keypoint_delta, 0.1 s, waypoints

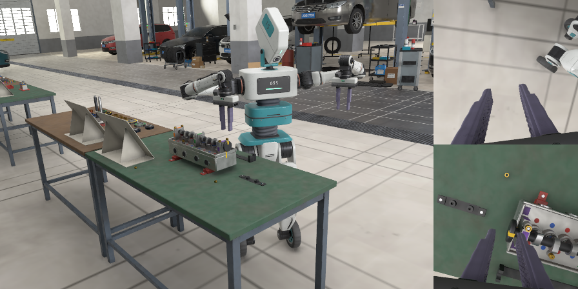R 25 510 1865, 0 100 0, -76 0 65, 34. L 684 491 2110, 0 100 0, -83 0 56, 44. Base. Camera 763, -1 30 95, 100 5 0

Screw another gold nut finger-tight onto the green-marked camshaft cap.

R499500501500500499501500499 L499500500501501500501500500 B491499573
